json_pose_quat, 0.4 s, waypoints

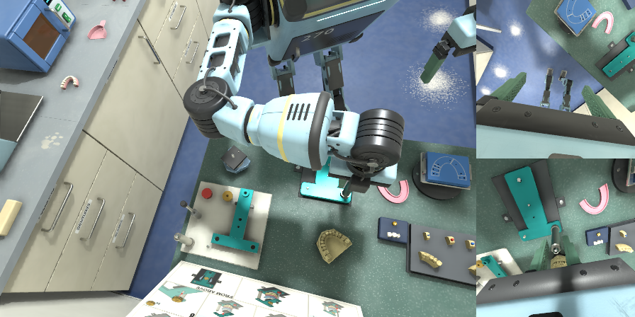R 563 -142 104, 2 0 -100, 49 87 1, 28. L 420 112 214, 0 0 -100, 0 -100 0, 110. Base. Camera 725 -340 733, -43 -4 -90, 24 96 -15
{"right": {"position": [0.563, -0.142, 0.104], "rotation": [0.008, 0.253, 0.967, 0.004], "gripper": 0.028}, "left": {"position": [0.420, 0.112, 0.214], "rotation": [0.000, 1.000, 0.001, 0.000], "gripper": 0.110}, "base": [0.000, 0.000, 0.000]}

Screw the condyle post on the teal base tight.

{"right": {"position": [0.562, -0.141, 0.103], "rotation": [0.006, -0.202, 0.979, 0.004]}}
